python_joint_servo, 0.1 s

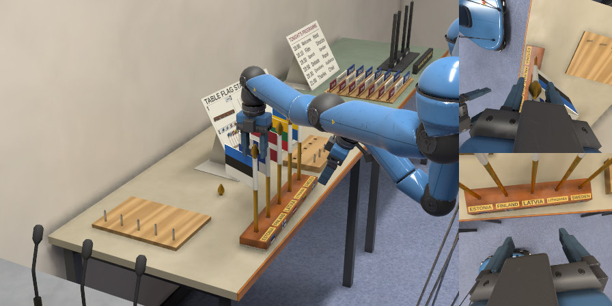R joints 17 0 130 0 -104 -20, 464 -335 954, 42 -13 -90, 2 -99 15, 94. L joints -34 75 22 1 -99 122, 640 -159 1060, -3 1 -100, 100 -2 -3, 46. Torso joints 677. Base. Camera -32 1555 1865, 37 -84 -40, -92 -40 -1
right.servo_j([0.303, 0.002, 2.269, 0.003, -1.821, -0.351])
right.gripper.move(0.094)
left.servo_j([-0.586, 1.306, 0.387, 0.010, -1.720, 2.138])
left.gripper.move(0.046)
torso.move(0.677)
base.move(0.000, 0.000, 0.000)

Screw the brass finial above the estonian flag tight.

left.servo_j([-0.587, 1.308, 0.384, 0.008, -1.719, 2.514])
left.gripper.move(0.006)
